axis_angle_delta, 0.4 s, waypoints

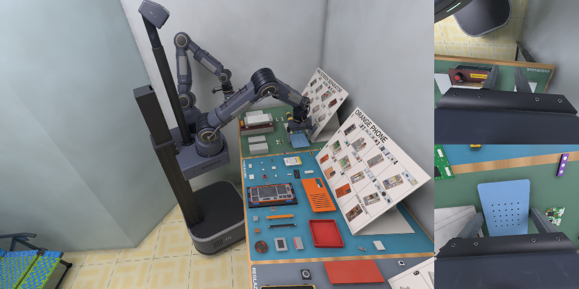R 532 -292 21, -1 0 -100, -91 42 1, 97. L 322 127 122, 0 0 -100, 42 91 0, 32. Base. Camera -142 -1081 766, 21 79 -57, 91 -37 -19

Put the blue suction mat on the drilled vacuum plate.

right position: 0.0 0.0 0.0; rotation: -0.30 -0.95 0.04 0.1; gripper: 6.0
left position: 0.0 0.0 0.0; rotation: 0.96 0.08 0.27 0.1
base: 0.0 0.0 0.0
